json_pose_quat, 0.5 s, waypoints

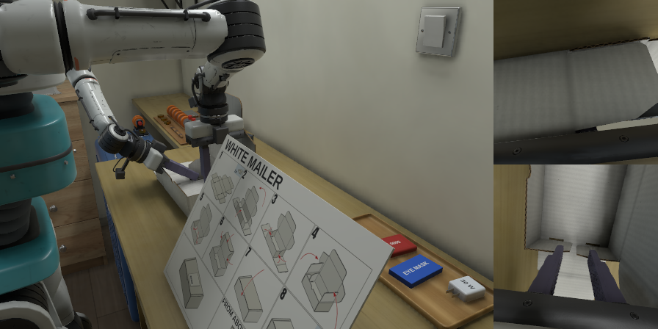R 448 2 80, 0 0 -100, 100 -6 0, 41. L 476 224 20, 81 -4 -58, 5 100 0, 2. Base. Camera 63 -790 494, 47 80 -38, 86 -52 -3
{"right": {"position": [0.448, 0.002, 0.080], "rotation": [0.000, 0.727, 0.686, 0.003], "gripper": 0.041}, "left": {"position": [0.476, 0.224, 0.020], "rotation": [0.456, 0.024, 0.890, -0.013], "gripper": 0.002}, "base": [0.000, 0.000, 0.000]}

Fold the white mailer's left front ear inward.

{"right": {"position": [0.448, 0.002, 0.070], "rotation": [0.000, 0.724, 0.690, 0.001], "gripper": 0.042}, "left": {"position": [0.472, 0.224, 0.007], "rotation": [0.429, 0.028, 0.903, -0.014], "gripper": 0.026}}
